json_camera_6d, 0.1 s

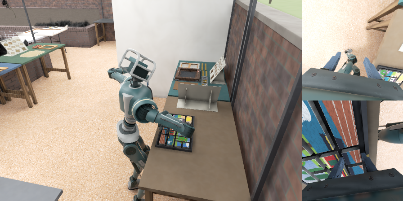R 120 266 1790, 6 72 69, -98 -10 19, 54. L -75 -148 2123, 2 86 50, 97 10 -21, 70. Base. Camera 1983, -1 -86 -50
{"right": {"position": [0.120, 0.266, 1.790], "rotation": [-0.212, 0.684, -0.698, -0.975, -0.104, 0.194], "gripper": 0.054}, "left": {"position": [-0.075, -0.148, 2.123], "rotation": [0.230, -0.494, 0.838, 0.973, 0.100, -0.208], "gripper": 0.070}, "base": [0.000, 0.000, 0.000]}

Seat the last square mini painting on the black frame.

{"right": {"position": [0.120, 0.258, 1.785], "rotation": [-0.211, 0.684, -0.698, -0.976, -0.103, 0.194], "gripper": 0.064}, "left": {"position": [-0.075, -0.148, 2.123], "rotation": [0.230, -0.494, 0.838, 0.973, 0.101, -0.208], "gripper": 0.070}, "base": [0.000, 0.000, 0.000]}
